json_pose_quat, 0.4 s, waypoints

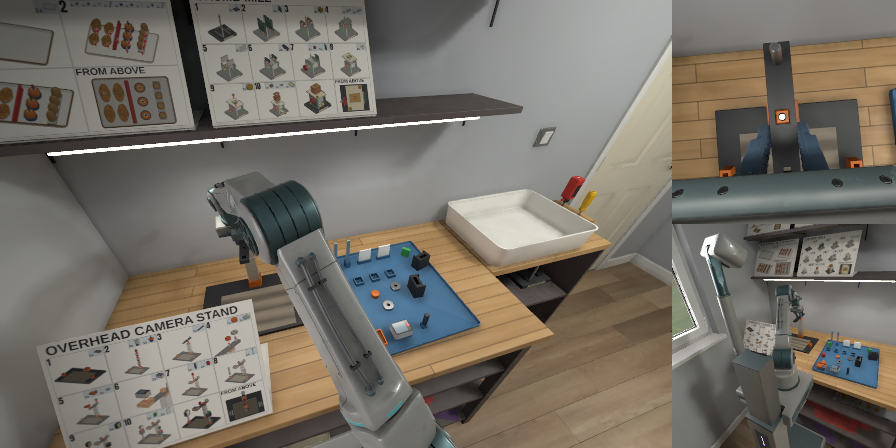R 713 216 238, 38 -1 -92, -2 -100 0, 28. Base. Camera 7 124 775, 77 -24 -59, -30 -96 0
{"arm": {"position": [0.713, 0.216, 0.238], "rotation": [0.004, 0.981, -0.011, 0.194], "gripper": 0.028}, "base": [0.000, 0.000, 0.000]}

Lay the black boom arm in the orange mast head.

{"arm": {"rotation": [0.004, 0.981, -0.011, 0.195], "gripper": 0.039}}
